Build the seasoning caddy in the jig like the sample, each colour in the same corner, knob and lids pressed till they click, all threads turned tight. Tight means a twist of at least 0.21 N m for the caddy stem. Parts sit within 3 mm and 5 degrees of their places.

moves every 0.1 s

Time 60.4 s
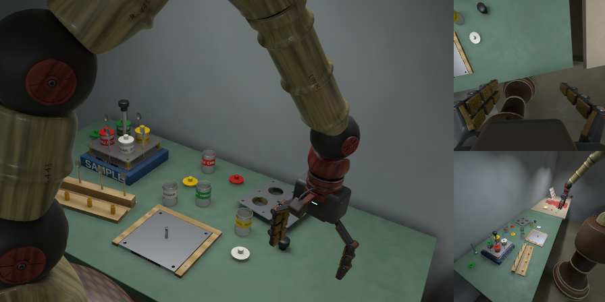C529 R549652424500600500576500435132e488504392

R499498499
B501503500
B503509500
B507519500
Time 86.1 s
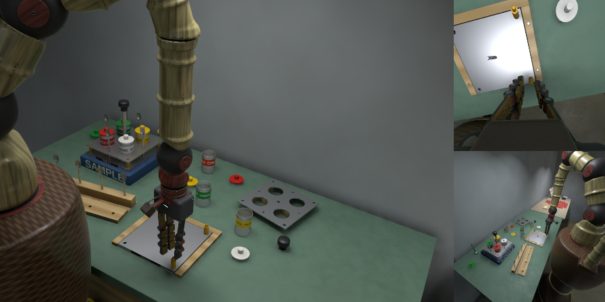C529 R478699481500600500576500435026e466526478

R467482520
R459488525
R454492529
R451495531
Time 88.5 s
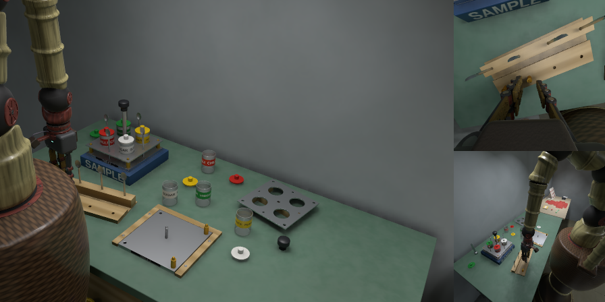C529 R393699545500600500576500435034e391527523

hold
hold
hold
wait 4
R500506499
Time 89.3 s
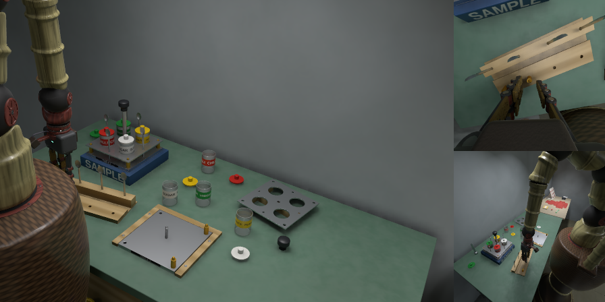C529 R393699545500600500576500435034e391527523

R500514499
R500519499
R501516499
R501513499
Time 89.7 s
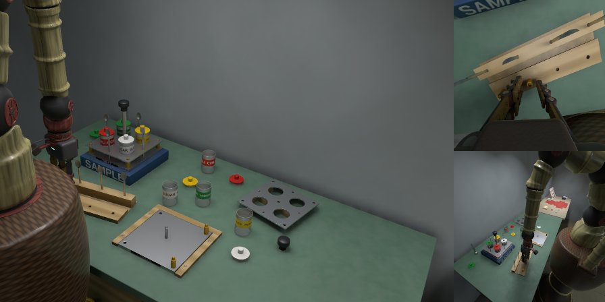C529 R393705545500600500576500435034e392533527

R501509498500500500466
R500506497
R500503499
hold
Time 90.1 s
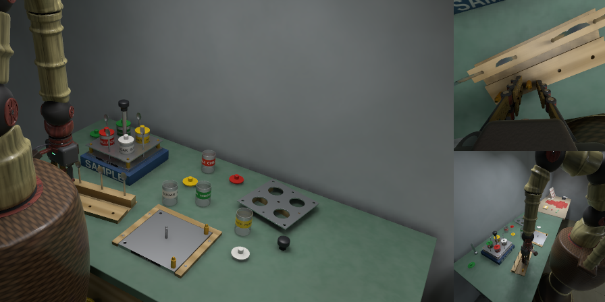C529 R393709545500600499576500435031e392537529

hold
hold
hold
hold
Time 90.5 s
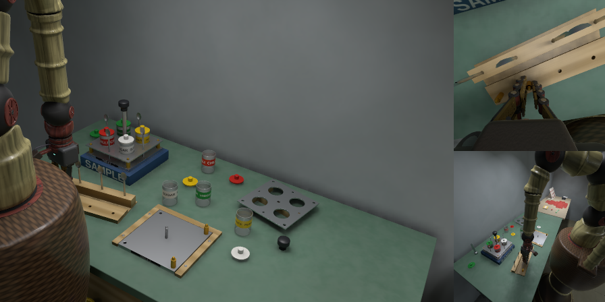C529 R393709545500600500576500435012e392537530

hold
R500490498
R501480498
R507472499
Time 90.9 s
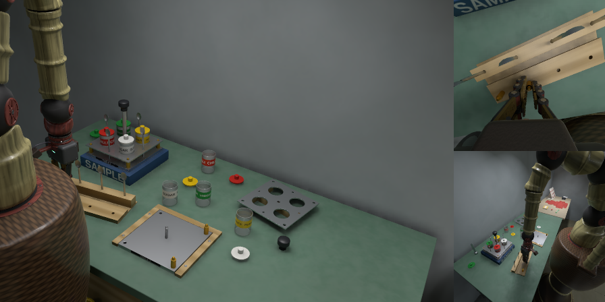C529 R393706545500600500576500435011e392534527

R515468497500500500500
R525465498
R532464497
R539466496
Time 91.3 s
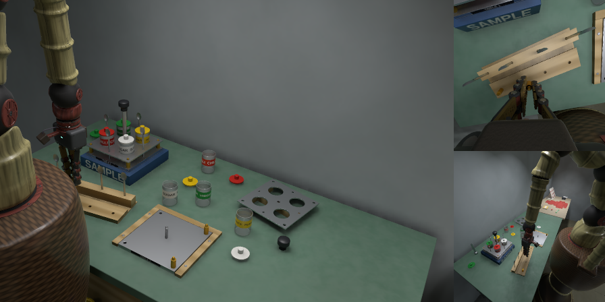C529 R402693544500600500576501435011e398522518

R543468496
R546474495
R548479495
R550486494
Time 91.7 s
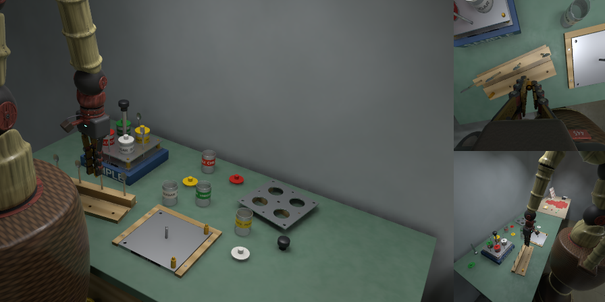C529 R420682542499600500576501435011e408514508

R552491495
R552500495
R552508495
R549516495
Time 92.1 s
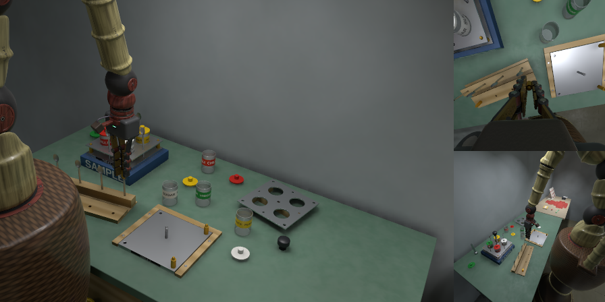C529 R440682539499600500576501435011e420516505

R547522495
R543528495
R538531495
R530529496
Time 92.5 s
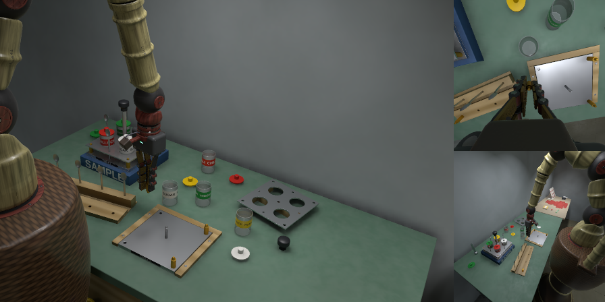C529 R458692537499600500576501435011e434525508

R523524497
R515516497
R508509497
R503504498
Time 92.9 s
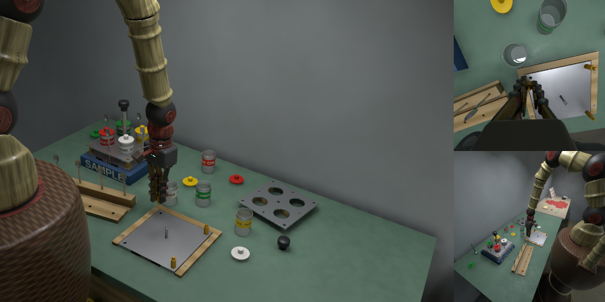C529 R465700536500600500576500435011e441532510

R501501499
hold
hold
hold
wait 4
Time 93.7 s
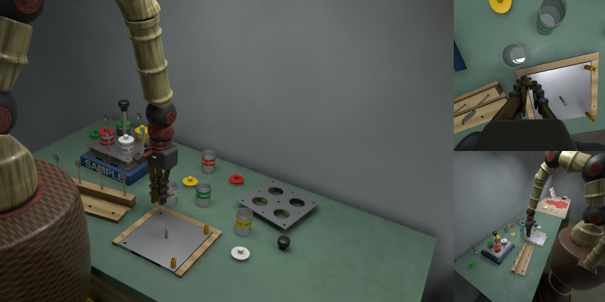C529 R465701536500600500576500435011e441533510

R500504498
R501509497
R501512497
R502510498
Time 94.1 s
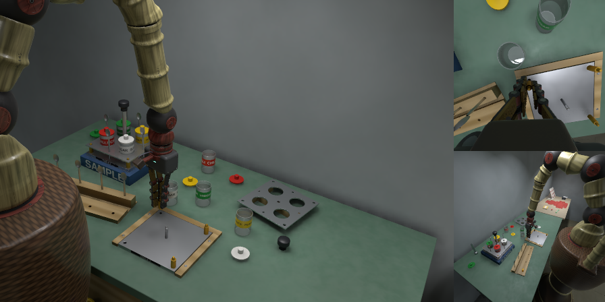C529 R465705535500600500576500435011e443536511

R501508498
R500506498
R500504499
R500504499
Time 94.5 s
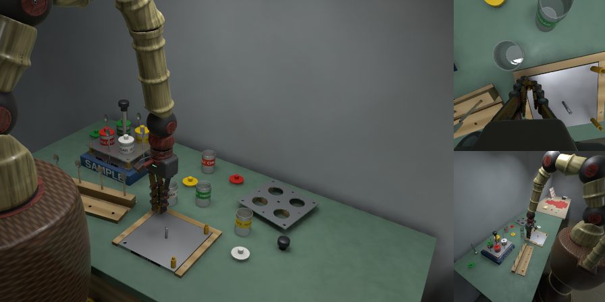C529 R465708535500600500576500435011e444539512

R500504499
R500504499
R500502499
R500501499
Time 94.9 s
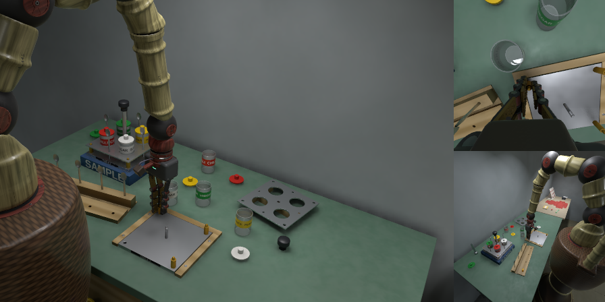C529 R465710535500600500576500435011e445540513

hold
hold
R500500499500500500515
hold
